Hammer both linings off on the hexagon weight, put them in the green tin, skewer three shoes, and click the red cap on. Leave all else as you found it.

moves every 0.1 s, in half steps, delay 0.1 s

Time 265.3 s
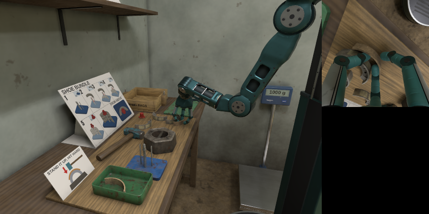C521 R526617512490599510483508402025t500479653i518510652m482511652e580572450

Rt500505500
Rt500505500i496498500m504498500
Rt500505500i496498500m504498500
Ri496498500m504498500
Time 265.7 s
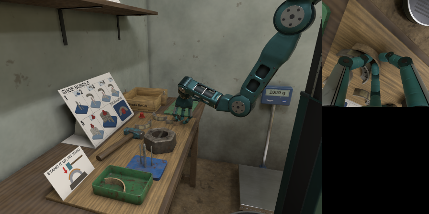C521 R526617512490599510483508402015t500485653i514508652m486508652e580572450

Rt500503499i497498499m503498499
Rt500506497i493496496m507496496
Rt500508496i489494494m510494494
Rt500507496
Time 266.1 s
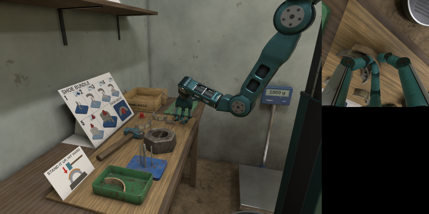C521 R526617512490599510483508402006t500490651i511507652m491505651e580572450

Rt500506497
hold
hold
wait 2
R500496500
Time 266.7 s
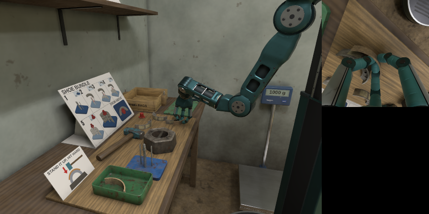C521 R526617512490599510483508402003t500492650i511506652m493504650e580572450

R500490500
R500480500
R500472500
R500462500
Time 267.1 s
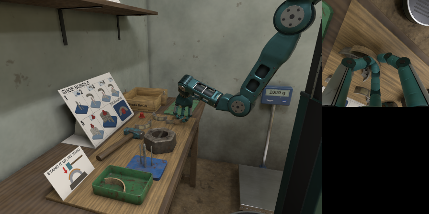C521 R526614512490599510482508402003t500492650i511507652m493504650e580572450

R500460500
R500472500
hold
hold
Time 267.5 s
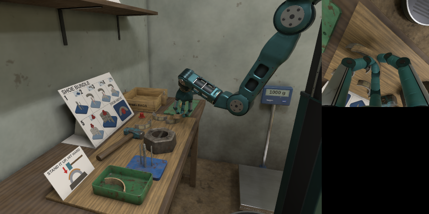C521 R526608512490599510483508402003t500492650i511506652m493504650e579572451

hold
R491488477504494503500
R480476454507488505500
R469466426510482506500
R462458407511478510500
